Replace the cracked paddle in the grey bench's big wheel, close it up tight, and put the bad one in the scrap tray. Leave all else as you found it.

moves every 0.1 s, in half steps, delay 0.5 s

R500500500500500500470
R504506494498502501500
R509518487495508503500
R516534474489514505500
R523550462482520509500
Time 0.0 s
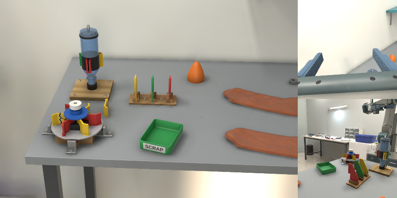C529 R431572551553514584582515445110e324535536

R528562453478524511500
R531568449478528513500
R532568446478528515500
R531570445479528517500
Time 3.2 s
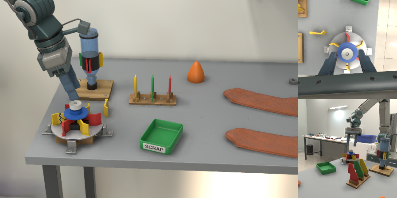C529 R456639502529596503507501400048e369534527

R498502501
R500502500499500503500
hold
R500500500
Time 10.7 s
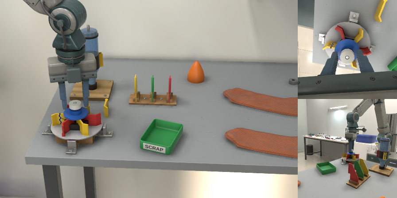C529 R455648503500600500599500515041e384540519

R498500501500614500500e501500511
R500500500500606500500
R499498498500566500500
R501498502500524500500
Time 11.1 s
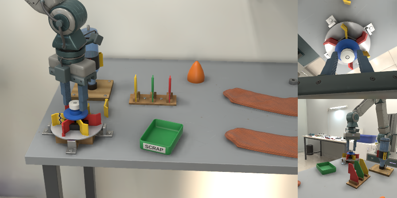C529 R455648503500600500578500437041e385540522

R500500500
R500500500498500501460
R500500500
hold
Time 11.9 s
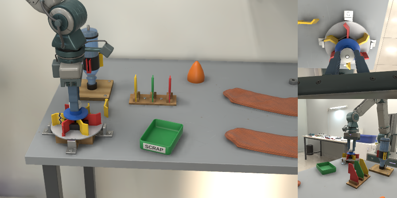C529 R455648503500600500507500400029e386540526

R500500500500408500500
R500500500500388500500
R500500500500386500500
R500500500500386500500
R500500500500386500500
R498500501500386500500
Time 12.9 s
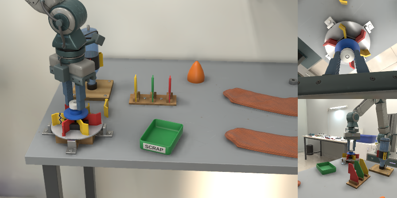C529 R455648503500600500585500448029e385540522

R498502501501386502500
R498502501501386502500
R498502501501388502500
R498502501500388500500
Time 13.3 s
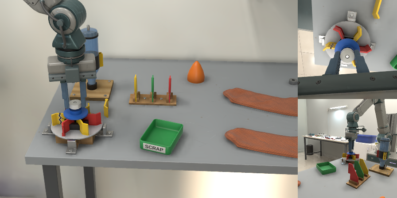C529 R455648503500600500596500528029e383540518

R497502499500386500500e494504474
R497502499498386501500
R497502499498388501500
R497502499498388501500
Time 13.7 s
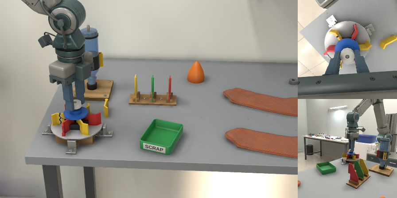C529 R455648503500600500543500590029e382540515

R497502499498386501500
R497502499498386501500
R499502498498386501500e497510466
R499502498498386501500
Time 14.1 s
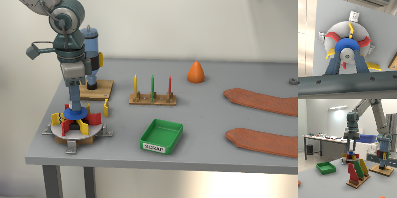C529 R455648503501600500463500593029e381541510

R499502498498388501500
R499502498498388501500
R499502498498394501512
R499502498500432500500
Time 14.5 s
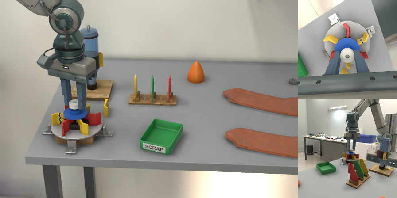C529 R455648503501600500406501535029e380542506

hold
hold
hold
hold
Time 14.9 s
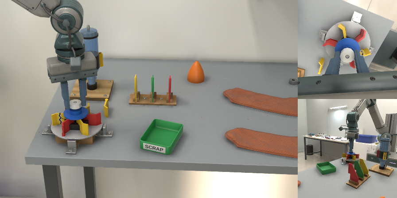C529 R455648503500600500411500454029e379544498

R500500500500546500500
R500500500499592498500
R500498500499612498500
R500498500500612500500
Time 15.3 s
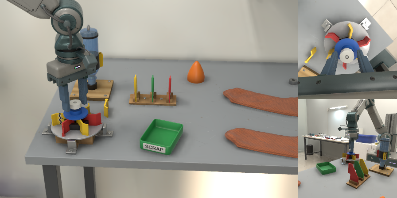C529 R455648503500600501429500430041e379545495

R500500500500612500500
R500500500500614500500e504494522
R498500501500614500500
R500500500500614500500
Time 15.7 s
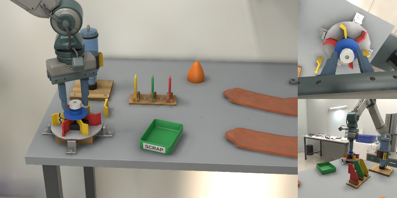C529 R455648503501600500406501466041e379544499

R501498502500612500500
R500498500502612499500
R499500498502612499500
R500500500500614500500
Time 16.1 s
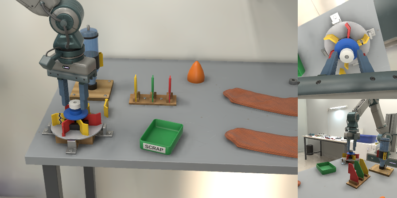C529 R454648503500600500412500547041e380542506

R500500500500614500500
R500500500500612500500
R500500500500612500500
R500500500500614500500
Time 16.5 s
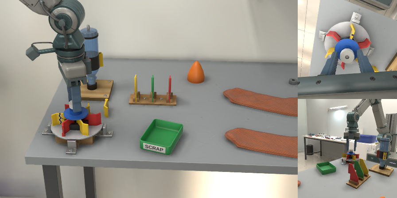C529 R455648503500600500475500597041e381541511

R500500500500614500500
R500500500500612500500
R501500502500612500500e503500510
R500500500500614500500
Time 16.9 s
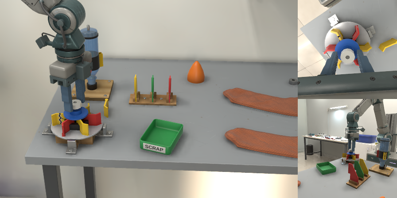C529 R455648503500600500555500584041e382540515

R499500498500614500500
R500500500499612498500
R501498502499612498500
R500498500500614500500
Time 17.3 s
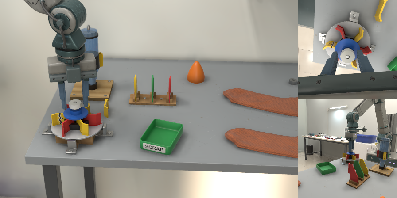C529 R455648503500600500599500516041e384540519

R500500500500614500500
R500500500500606500500
R500500500500566500500
R500500500500524500500
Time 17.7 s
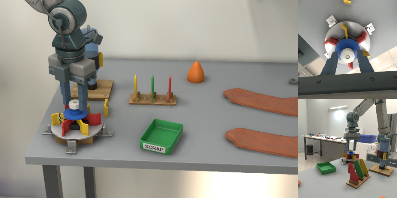C529 R455648503500600500578500437041e385540522

hold
R500500500500500500460
R500500500500500500460
R500500500500500500467
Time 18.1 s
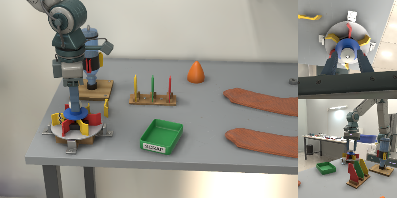C529 R455648503500600500518500402041e386540526

hold
hold
hold
R500500500500454500500
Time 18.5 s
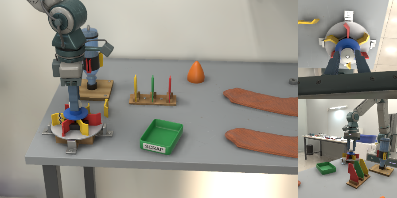C529 R455648503500600500507500400029e386540526

R500500500500406500500
R500500500500388500500
R500500500500388500500e491498478
R500500500500386500500
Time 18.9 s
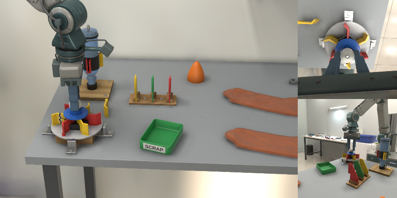C529 R455648503500600500507500400029e386540526

R500500500500386500500
R498500501500386500500
R498500501500388500500
R498500501500388500500
